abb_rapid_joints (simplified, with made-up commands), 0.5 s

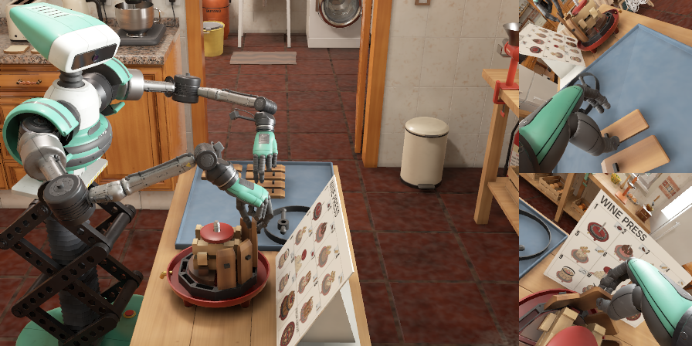R joints 81 54 -57 83 67 -69 15, 649 -309 198, 4 1 -100, 99 16 4, 7, tips 15 34 124, 23 56 125, 6 56 126, -10 43 56, -22 42 51. L joints 78 43 -69 75 106 -71 -58, 575 163 84, 0 -2 -100, -14 99 -2, 51, tips 15 -14 125, 24 -80 126, 7 -80 126, -10 -40 66, -21 -39 60. Torso joints 226. Base. Camera 900 -1619 1030, -16 87 -46, 98 18 0
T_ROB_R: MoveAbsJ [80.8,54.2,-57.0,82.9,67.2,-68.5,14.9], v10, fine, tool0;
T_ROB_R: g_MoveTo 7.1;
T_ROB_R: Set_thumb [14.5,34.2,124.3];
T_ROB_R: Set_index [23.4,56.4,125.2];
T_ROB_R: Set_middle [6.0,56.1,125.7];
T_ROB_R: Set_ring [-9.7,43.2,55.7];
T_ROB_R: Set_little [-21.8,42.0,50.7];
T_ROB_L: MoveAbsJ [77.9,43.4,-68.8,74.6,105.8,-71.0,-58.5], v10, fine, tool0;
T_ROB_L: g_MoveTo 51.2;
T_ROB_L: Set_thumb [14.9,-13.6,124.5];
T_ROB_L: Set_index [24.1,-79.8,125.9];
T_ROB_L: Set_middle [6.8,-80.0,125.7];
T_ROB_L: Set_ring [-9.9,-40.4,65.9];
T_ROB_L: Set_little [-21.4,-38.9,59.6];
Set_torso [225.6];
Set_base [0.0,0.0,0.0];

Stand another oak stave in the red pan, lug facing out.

T_ROB_R: MoveAbsJ [80.7,54.2,-57.0,82.8,67.2,-68.5,14.7], v10, fine, tool0;
T_ROB_R: g_MoveTo 0.0;
T_ROB_R: Set_thumb [15.6,51.3,118.0];
T_ROB_R: Set_index [21.9,49.2,122.5];
T_ROB_R: Set_middle [6.2,48.3,122.4];
T_ROB_R: Set_ring [-9.8,43.4,55.6];
T_ROB_R: Set_little [-21.5,42.0,50.7];
T_ROB_L: MoveAbsJ [73.9,43.0,-68.9,73.3,104.8,-68.0,-61.7], v80, fine, tool0;
T_ROB_L: g_MoveTo 51.7;
T_ROB_L: Set_thumb [14.9,-13.2,124.5];
T_ROB_L: Set_index [24.1,-80.3,125.9];
T_ROB_L: Set_little [-20.6,-39.0,59.6];
Set_base [0.0,0.1,0.0];
